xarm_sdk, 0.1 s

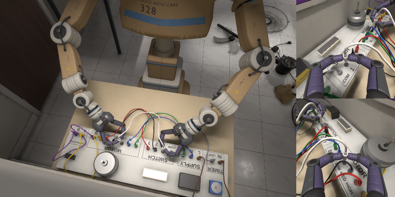R 606 -97 102, 47 68 -57, 83 -55 2, 7, tips 0 -13 130, 0 10 130. L 606 87 106, 53 -63 -56, -77 -64 -2, 7, tips 0 12 129, 0 -12 130. Base. Camera 769 91 890, -44 -12 -89, -20 98 -4
right.set_servo_cartesian([606.4, -97.0, 101.5, 177.8, -55.6, 58.2])
right.set_gripper_position(49)
right.move_thumb(0.0, -13.5, 129.5)
right.move_index(0.0, 10.3, 130.2)
left.set_servo_cartesian([605.9, 86.5, 105.6, -178.4, -55.8, -51.8])
left.set_gripper_position(49)
left.move_thumb(0.0, 12.0, 129.4)
left.move_index(0.0, -11.8, 130.0)
base.move(0.0, 0.0, 0.0)

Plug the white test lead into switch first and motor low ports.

right.set_servo_cartesian([617.9, -87.1, 92.9, 176.4, -54.2, 59.4])
right.set_gripper_position(0)
right.move_thumb(0.0, -4.4, 123.6)
right.move_index(0.0, -2.7, 122.7)
left.set_servo_cartesian([606.3, 87.4, 90.6, -177.4, -53.1, -52.6])
left.set_gripper_position(0)
left.move_thumb(0.0, 3.9, 124.4)
left.move_index(0.0, 1.2, 122.9)
base.move(0.2, 0.0, 0.0)
